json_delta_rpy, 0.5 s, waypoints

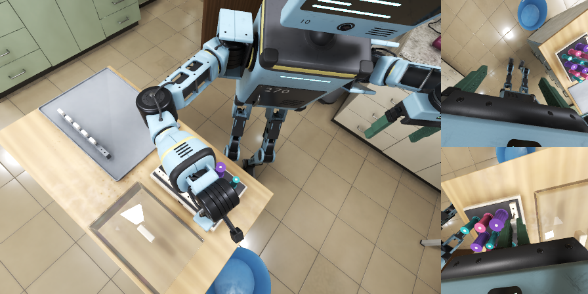R 563 -279 1020, -6 4 -100, 78 -62 -7, 11. L 413 129 1285, 0 0 -100, 0 -100 0, 110. Base. Camera 695 -343 1692, -46 11 -88, -1 99 13

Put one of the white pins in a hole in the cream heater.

{"right": {"position": {"x": -1.0, "y": 0.7, "z": -19.0}, "rotation": {"roll": 0.1, "pitch": -0.2, "yaw": 0.0}, "grip": 0.00}, "left": {"position": {"x": -0.5, "y": -0.5, "z": -0.4}}, "base": {"forward": 0.0, "left": -0.1, "turn_left": 0.0}}
